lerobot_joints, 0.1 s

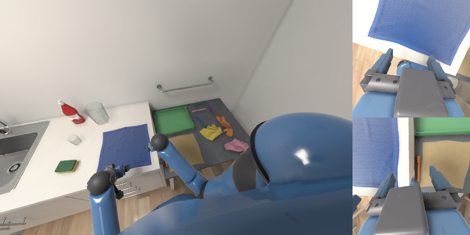R joints -28 0 128 -12 -105 23, 447 -70 994, 42 0 -91, 0 -100 0, 94. L joints -12 -15 140 -5 -98 10, 398 171 985, 45 0 -89, 0 -100 0, 94. Torso joints 730. Base. Head -25 50. Camera 100 -32 1651, 58 -27 -77, -42 -91 0
{"right_j1.pos": -28.1, "right_j2.pos": -0.2, "right_j3.pos": 127.9, "right_j4.pos": -11.9, "right_j5.pos": -105.1, "right_j6.pos": 22.8, "right_grip.pos": 100, "left_j1.pos": -11.5, "left_j2.pos": -15.3, "left_j3.pos": 140.0, "left_j4.pos": -5.1, "left_j5.pos": -98.2, "left_j6.pos": 9.7, "left_grip.pos": 100, "t1.pos": 729.7, "forward.pos": 0.0, "left.pos": 0.0, "turn_left.pos": 0.0, "pan.pos": -24.9, "tilt.pos": 49.9}

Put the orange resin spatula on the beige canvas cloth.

{"right_j1.pos": -27.8, "right_j2.pos": -0.2, "right_j3.pos": 127.8, "right_j4.pos": -11.7, "right_j5.pos": -105.0, "right_j6.pos": 22.6, "right_grip.pos": 100, "left_j1.pos": -11.7, "left_j2.pos": -15.1, "left_j3.pos": 139.8, "left_j4.pos": -5.2, "left_j5.pos": -98.3, "left_j6.pos": 9.8, "left_grip.pos": 100, "t1.pos": 729.7, "forward.pos": 3.1, "left.pos": -3.0, "turn_left.pos": 0.0, "pan.pos": -24.8, "tilt.pos": 50.0}
